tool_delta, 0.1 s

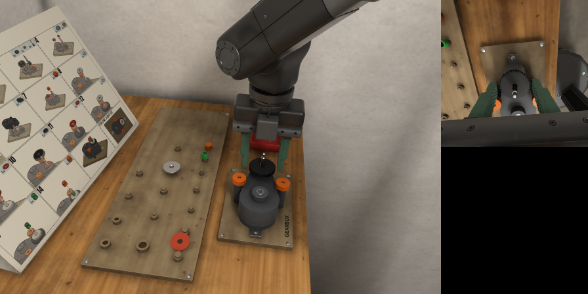R 86 425 512, 0 100 0, 99 0 -15, 52. Camera 498, 2 61 79, 100 -2 0

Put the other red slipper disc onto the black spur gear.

R500501473
